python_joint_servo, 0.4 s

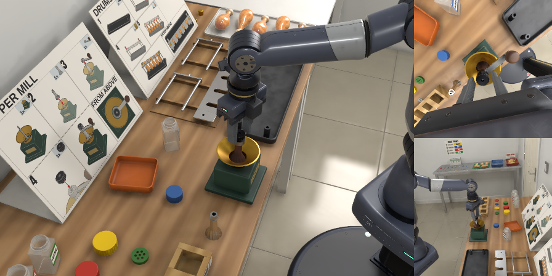R joints 44 23 77 0 79 41, 380 -308 167, 0 -1 -100, -100 -9 0, 39. Torso joints 440. Camera 975 278 976, -46 -54 -70, -76 64 0
arm.servo_j([0.765, 0.410, 1.342, -0.005, 1.384, 0.721])
arm.gripper.move(0.039)
torso.move(0.440)

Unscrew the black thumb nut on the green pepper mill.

arm.servo_j([0.767, 0.413, 1.338, 0.001, 1.388, 1.679])
